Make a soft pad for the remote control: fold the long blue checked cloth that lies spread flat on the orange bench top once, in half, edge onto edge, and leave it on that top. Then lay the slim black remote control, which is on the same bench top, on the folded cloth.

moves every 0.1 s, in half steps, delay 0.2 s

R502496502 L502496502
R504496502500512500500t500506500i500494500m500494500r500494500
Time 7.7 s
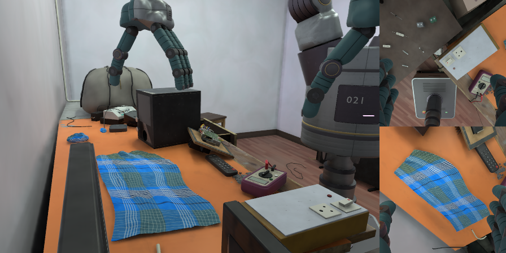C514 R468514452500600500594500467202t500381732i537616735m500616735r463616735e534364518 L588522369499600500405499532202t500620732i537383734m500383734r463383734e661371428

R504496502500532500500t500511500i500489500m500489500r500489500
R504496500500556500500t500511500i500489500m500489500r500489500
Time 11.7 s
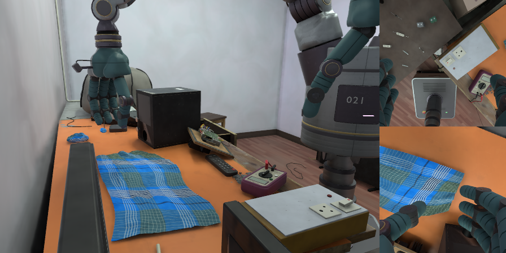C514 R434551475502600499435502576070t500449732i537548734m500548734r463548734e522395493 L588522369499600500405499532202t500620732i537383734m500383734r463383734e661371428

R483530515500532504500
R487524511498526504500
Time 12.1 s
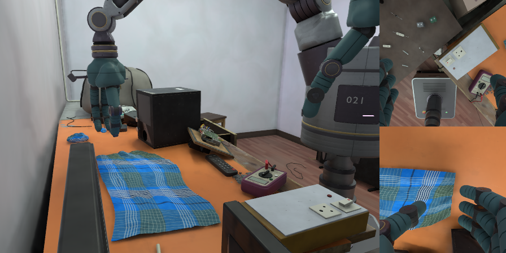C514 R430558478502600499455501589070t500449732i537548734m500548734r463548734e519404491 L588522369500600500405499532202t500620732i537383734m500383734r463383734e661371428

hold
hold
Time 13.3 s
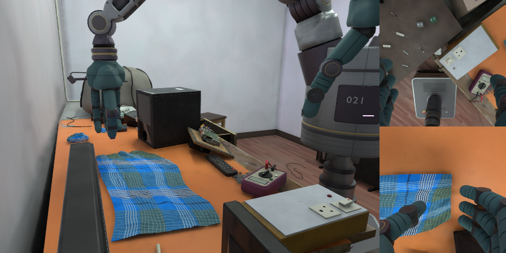C514 R429559479501600499461501592070t500449732i537548734m500548734r463548734e518405491 L588522369500600500405500532202t500620732i537383734m500383734r463383734e661371428

R518522501
R530542498
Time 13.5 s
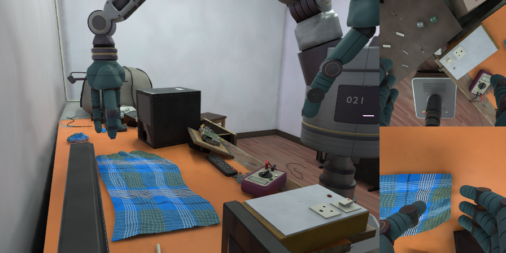C514 R429560479501600499461501592070t500449732i537548734m500548734r463548734e518405491 L588522369500600500405500532202t500620732i537383734m500383734r463383734e661371428

R532552496
R530560496
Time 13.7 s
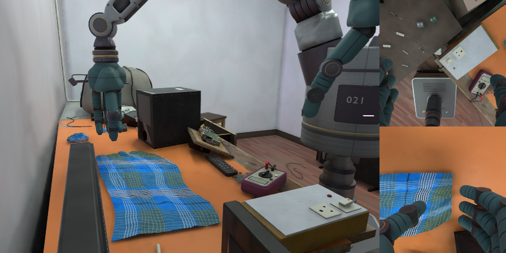C514 R430562479501600499461501592070t500449732i537548734m500548734r463548734e518406491 L588522369500600500405500532202t500620732i537383734m500383734r463383734e661371428

R522558499
R512546501
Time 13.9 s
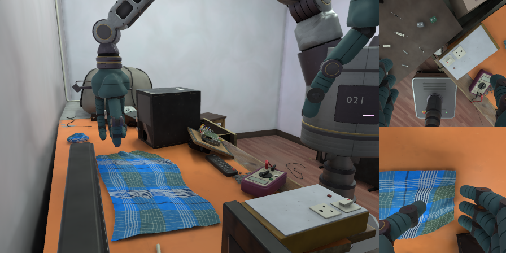C514 R433568478501600499461501592070t500449732i537548734m500548734r463548734e518408490 L588522369500600500405500532202t500620732i537383734m500383734r463383734e661371428

R506532502
R502522500
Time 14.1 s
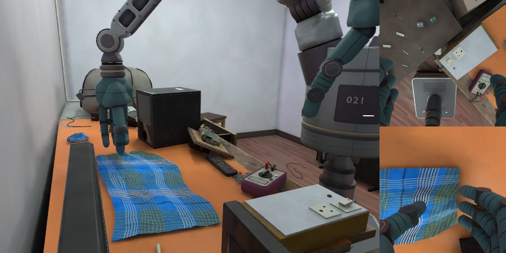C514 R435575478501600499461501592070t500449732i537548734m500548734r463548734e517412489 L588522369500600500405500532202t500620732i537383734m500383734r463383734e661371428

R502518500
R504510502
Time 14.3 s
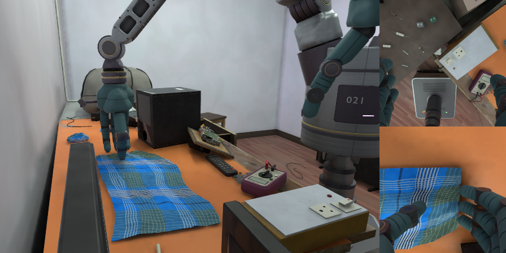C514 R436579478501600499461501592070t500449732i537548734m500548734r463548734e516414489 L588522369500600500405500532202t500620732i537383734m500383734r463383734e661371428

hold
R504502502i500501501
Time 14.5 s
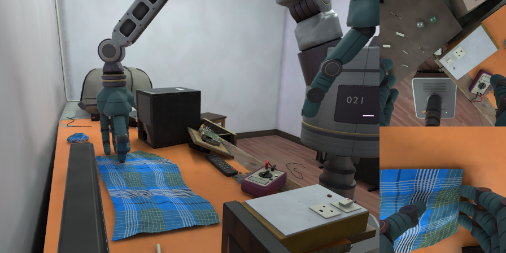C514 R436581478501600499461501592070t500449732i537547734m500548734r463548734e516416489 L588522369500600500405500532202t500620732i537383734m500383734r463383734e661371428

Rm500501501r500500501
Rt500502500i500499501m500499501r500498501
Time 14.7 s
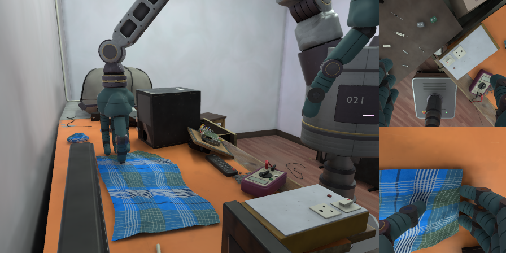C514 R436581478500600500461501592070t500449732i537547734m500547734r463548734e516416488 L588522369500600500405499532202t500620732i537383734m500383734r463383734e661371428

R504502500t500504501i500496501m500496501r500496501
R506502498t500504500i500496500m500495500r500495500
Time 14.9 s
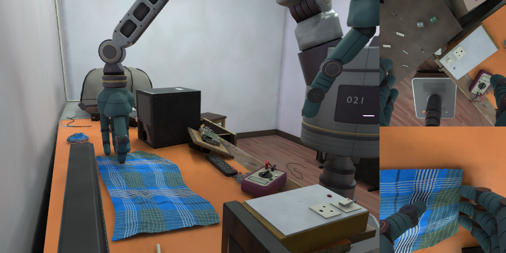C514 R436581478500600500461500592070t500449732i537547734m500547734r463548734e516416488 L588522369500600500405500532202t500620732i537383734m500383734r463383734e661371428

R508502496t500505500i500495500m500495500r500495500
R508502494t500505500i500495500m500495500r500494500
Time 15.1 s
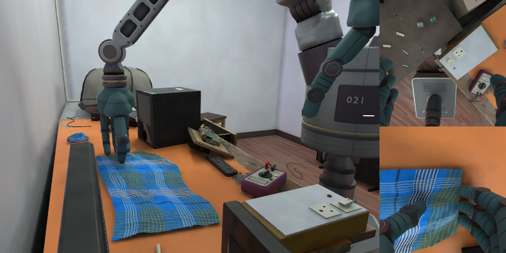C514 R436581478500600500461500592067t500451732i537546734m500546735r463546735e516416488 L588522369500600500405500532202t500620732i537383734m500383734r463383734e661371428

R508502494t500505500i500495500m500495500
R507502492t500505500i500495500m500495500r500495500
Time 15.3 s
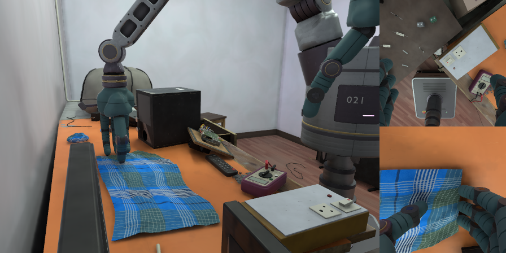C514 R436581478500600500461500592063t500453732i537544735m500544735r463544735e516416488 L588522369500600500405500532202t500620732i537383734m500383734r463383734e661371428

R510502493t500505500i500495500m500495500r500495500
R510502493t500505500i500495500m500495500r500495500
